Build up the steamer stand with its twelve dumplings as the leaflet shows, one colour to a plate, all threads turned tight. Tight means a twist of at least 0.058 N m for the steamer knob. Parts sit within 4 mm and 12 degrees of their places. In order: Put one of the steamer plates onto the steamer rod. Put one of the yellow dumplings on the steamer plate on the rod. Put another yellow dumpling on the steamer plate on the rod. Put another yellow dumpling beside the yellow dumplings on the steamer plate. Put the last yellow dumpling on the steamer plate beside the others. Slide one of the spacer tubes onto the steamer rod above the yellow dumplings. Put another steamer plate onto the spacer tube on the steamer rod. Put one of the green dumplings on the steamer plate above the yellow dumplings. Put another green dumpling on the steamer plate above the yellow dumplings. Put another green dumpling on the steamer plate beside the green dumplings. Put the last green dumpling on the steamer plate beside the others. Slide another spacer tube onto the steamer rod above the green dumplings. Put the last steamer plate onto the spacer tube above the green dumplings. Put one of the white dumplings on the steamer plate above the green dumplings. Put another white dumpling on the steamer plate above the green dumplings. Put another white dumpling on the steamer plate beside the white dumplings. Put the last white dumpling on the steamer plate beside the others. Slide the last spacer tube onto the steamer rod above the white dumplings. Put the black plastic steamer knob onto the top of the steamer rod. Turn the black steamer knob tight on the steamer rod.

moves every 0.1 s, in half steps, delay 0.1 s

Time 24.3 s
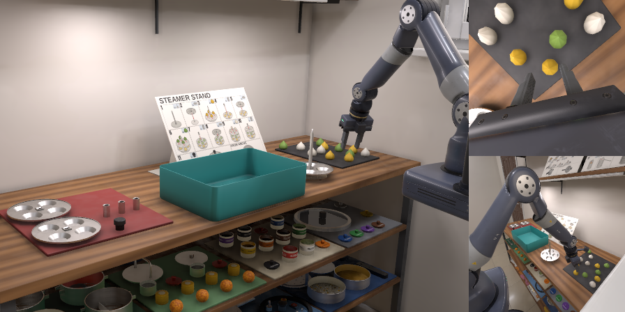C516 R612629743491595530596500527046e642506680

R502502502
hold
hold
R502516498500500500494
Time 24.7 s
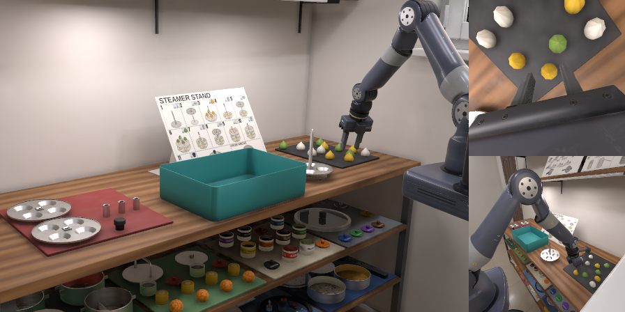C516 R612629745491595529596500528046e642508682

R502536498
R502538500
R502530500
R502518498
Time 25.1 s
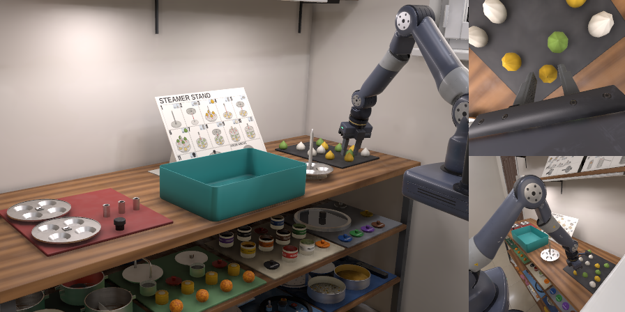C516 R612635745491595529596500528040e640511685

R502510498
hold
hold
R500498498502500500489
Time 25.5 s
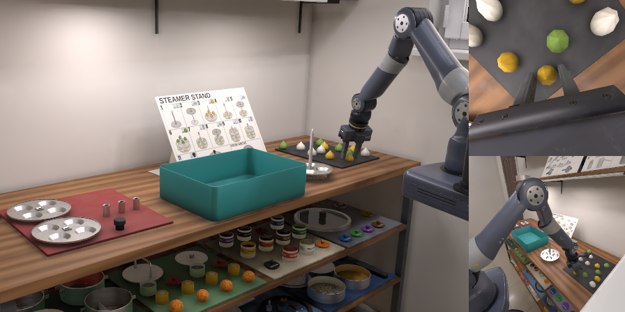C516 R612638745491595529596500528040e640513686

hold
R500498498500500500500
R502498498500500500495
hold
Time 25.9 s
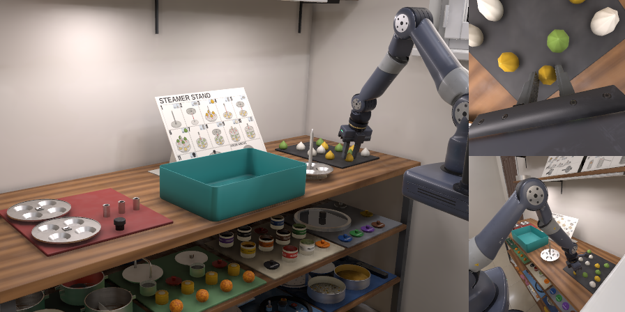C516 R612638745491595530596500528031e640513686

hold
hold
R500494500
R500488500
R502482498
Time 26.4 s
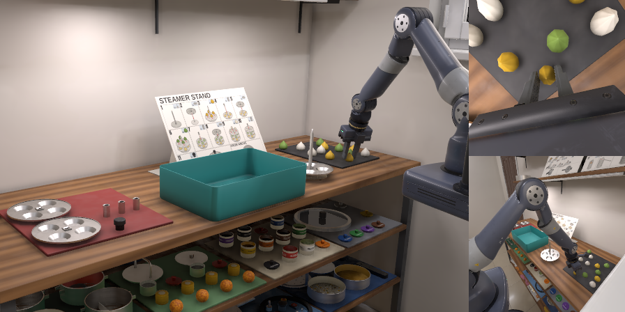C516 R612638745491595530596500528028e640513686

R502480498
hold
R500496498
hold
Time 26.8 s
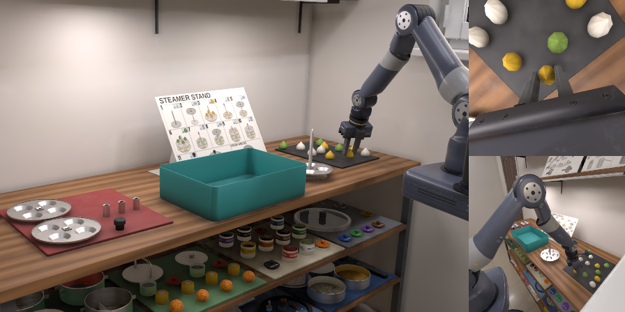C516 R612635745491595530596500528028e640511684

R502498498
hold
hold
R499478494
R496456485
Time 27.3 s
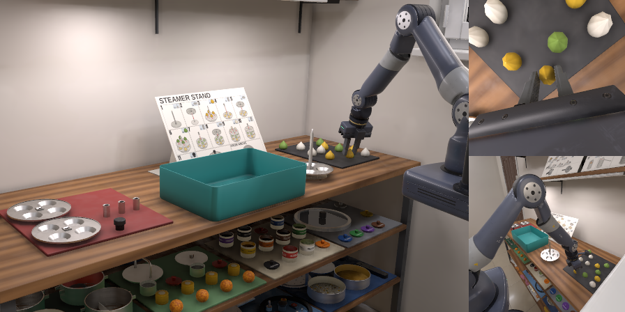C516 R612634745491595530596500528028e641511684

R489452458
R479458430
R469464414500502500500
R466472409
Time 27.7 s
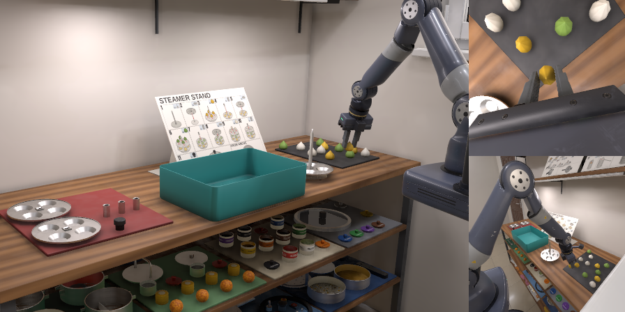C516 R608625734491595530596500528028e641503675

R464482409498502500500
R462486409498502500500
R457490412
R453494416500502500500
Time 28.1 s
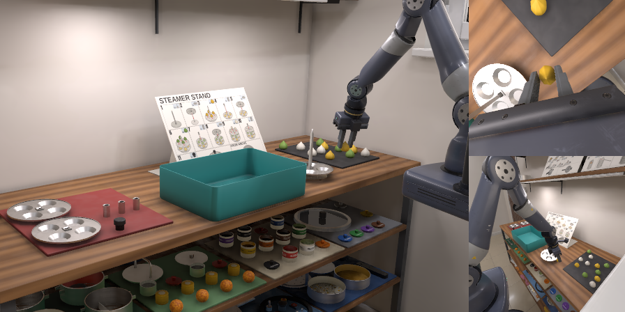C516 R600621714492595530596500527028e638496663

R446502419
R439508423500502502500
R430516432498502502500
R424522443
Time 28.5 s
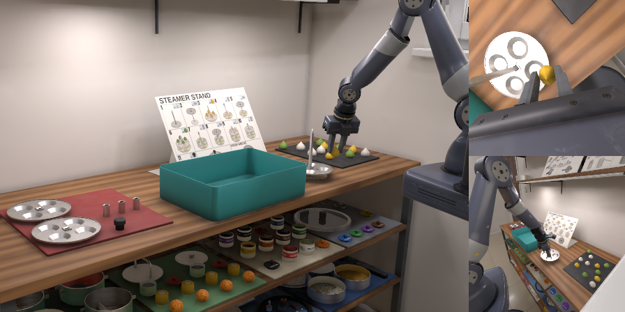C516 R587622697492595531597500525028e631495654

R423524461
R429524477500502500500
R445518489
R462512494
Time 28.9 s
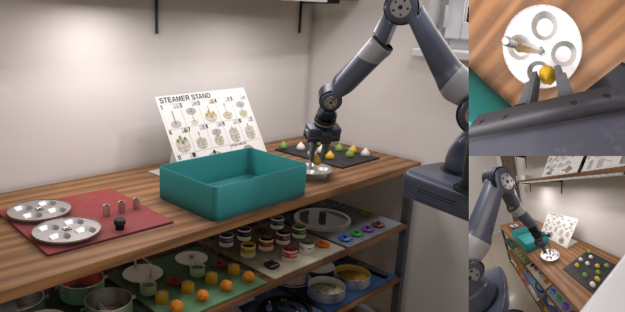C516 R572627690493595530597500524028e620502650

R484504499
R496500499
hold
hold
hold
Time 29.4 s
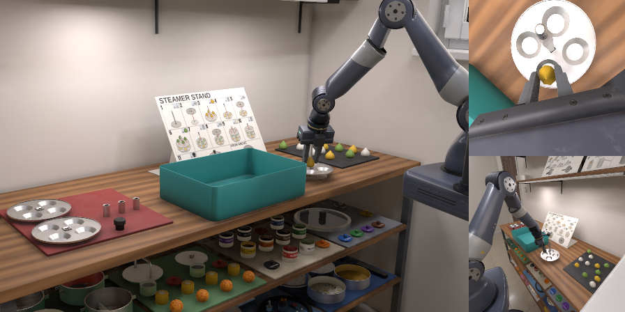C516 R567628689493595530597500524028e616505650

hold
R504498503
hold
R504498501
hold
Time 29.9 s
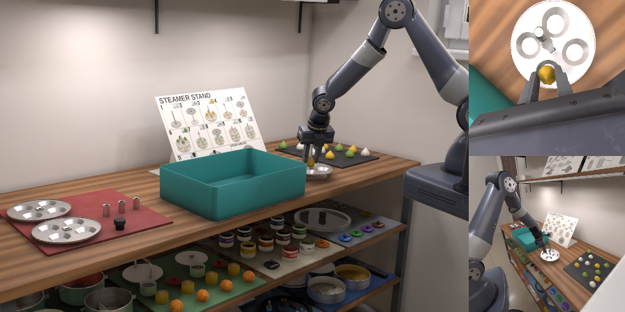C516 R567628689493595530597500524028e616504651

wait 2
R502512500
R500524500
R500526500
R502520500
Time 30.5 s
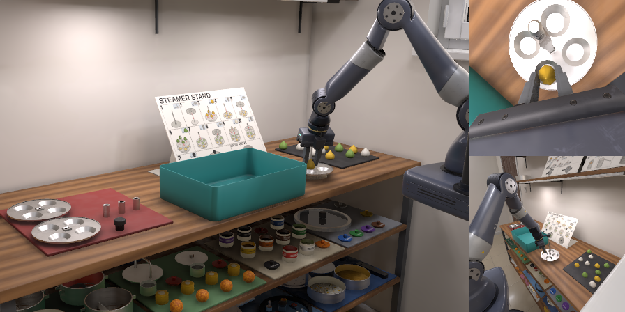C516 R567631689493595530597500524028e614506651

R504514501
R502508500500500500513
hold
hold
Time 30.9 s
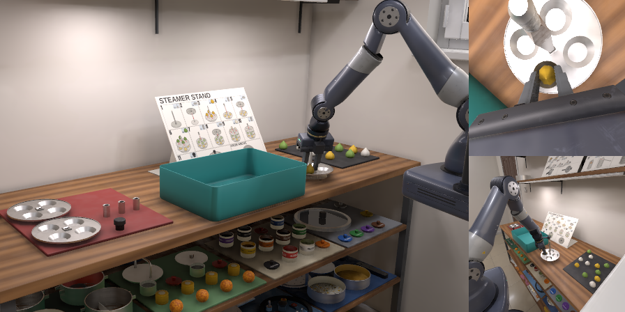C516 R567635689493595530597500524029e613508652

hold
hold
hold
R505476493
R512450486
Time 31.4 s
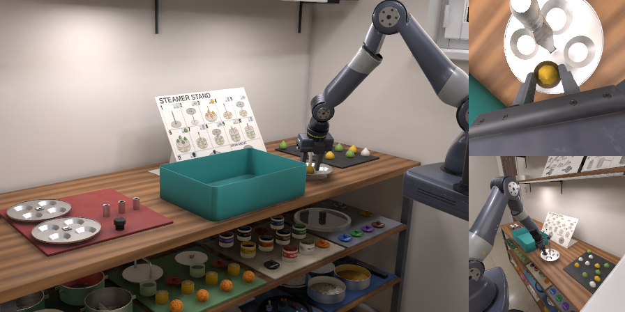C516 R567635689493595530597500524041e612508652

R537438494496502501500
R565442508492504499500
R580450529490508498500
R584464548488508498500
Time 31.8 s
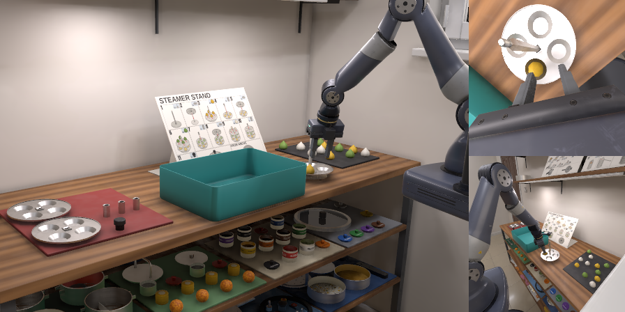C516 R577622689494596527598500522041e623499650

R576480567488508496500
R564492579486510496504
R549502589486510498500
R536510593488508498500
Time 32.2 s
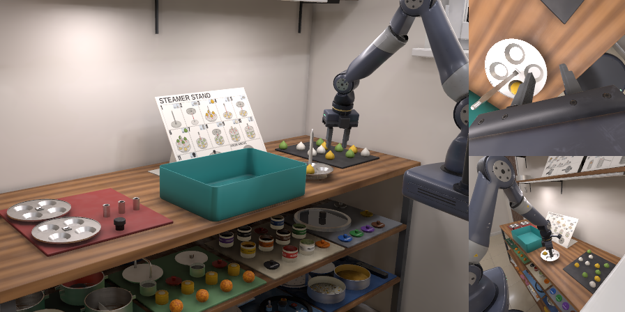C516 R592618704497598517599500515045e633496657

R523518597488508498500
R515524598488510498500
R509526599488510498500
R503528596488508500500
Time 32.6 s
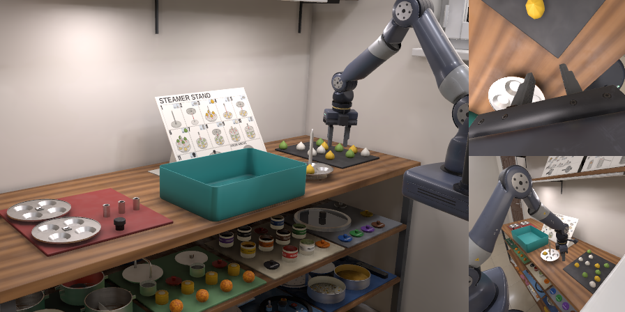C516 R596623726499600508600500508045e634504672

R500528587490506500500
R499526581494506499500
R500520563498504500500
R501512543
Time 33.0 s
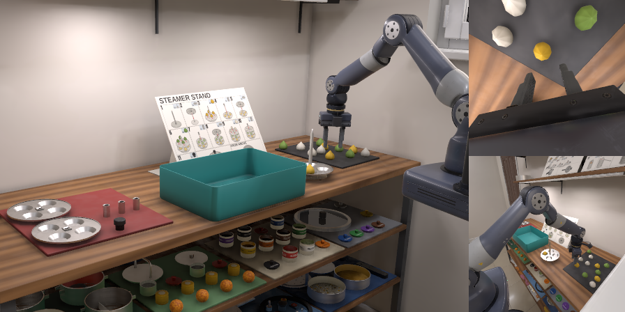C516 R596629745500600500600500503045e632518686

R501504520500500500500
hold
hold
hold
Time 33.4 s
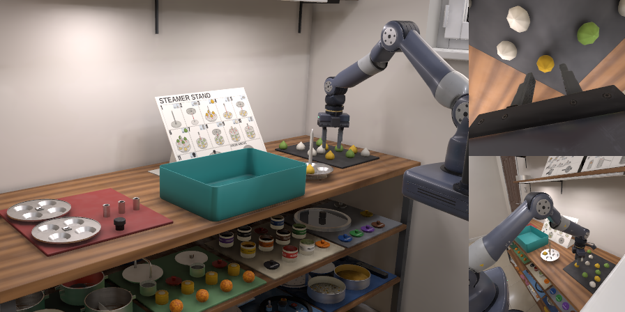C516 R596630749500600500600500503045e632523690

hold
hold
R500498498
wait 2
R500500500
hold
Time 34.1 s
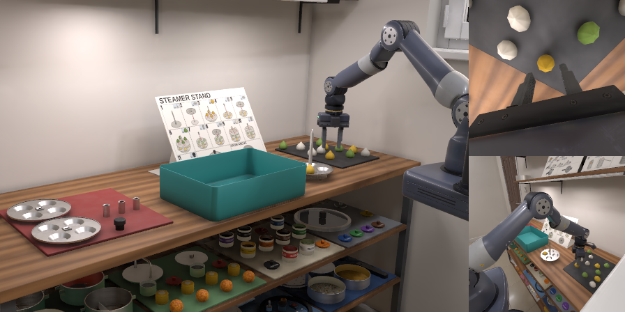C516 R596630749500600500600500503045e632523690

R500502498500500500495
R502516500
R501534504
R501536504
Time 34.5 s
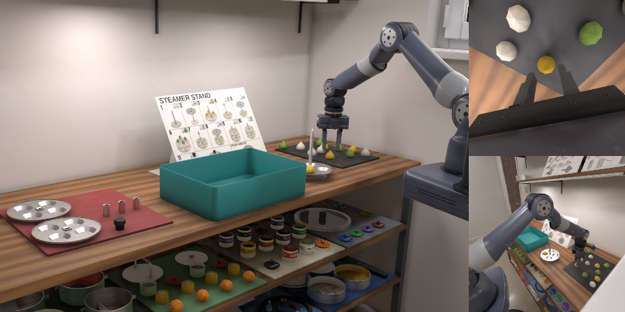C516 R595633749500600500600500503040e631524691

R502530500
R502518498
R502508498
R502502498
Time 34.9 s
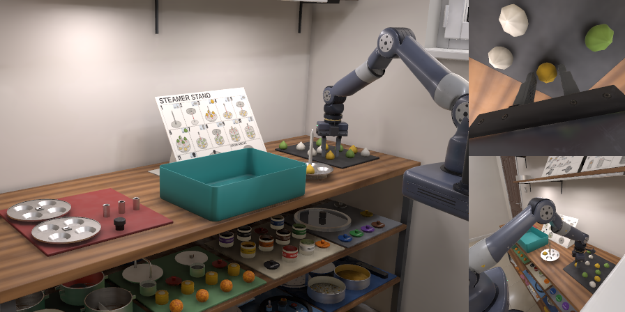C516 R595639750500600500600500503040e630529693

hold
R502498498500500502488
hold
hold
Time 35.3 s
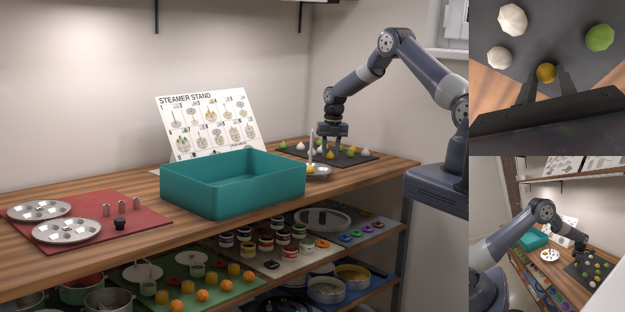C516 R595639749500600500600500503034e630529693

hold
hold
hold
R498478498500502500500
R493458491500506500500
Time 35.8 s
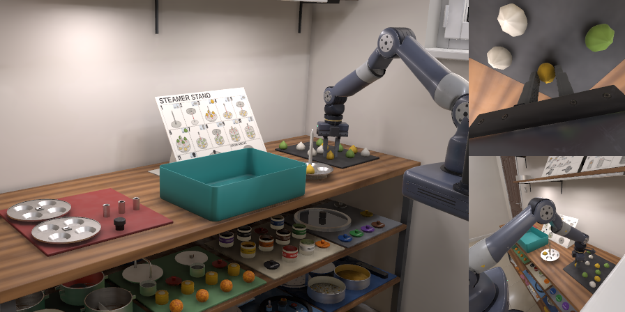C516 R596639749500600500600500503029e631529693

R476454470500516500500
R460462449500526500500
R455472438500530500500
R457478437500532500500
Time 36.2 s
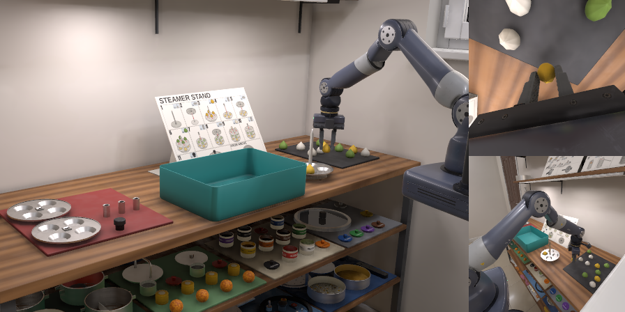C516 R589630742500600500599500488029e629522688

R461486437500534500500
R464490435500534500500
R466494434498534500500
R466498432498532500500
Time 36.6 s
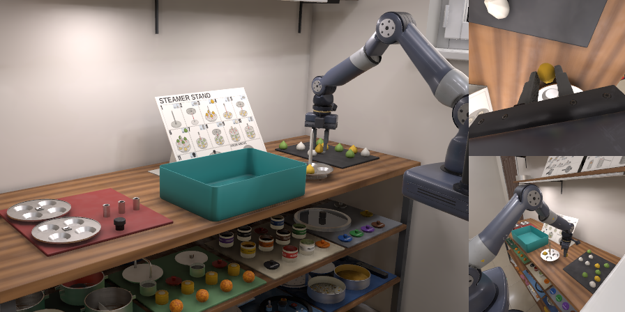C516 R580628728500600501593500463029e625517679

R468502434500530500500
R470506434500526502500
R476506450500518502500
R483504465500512500500
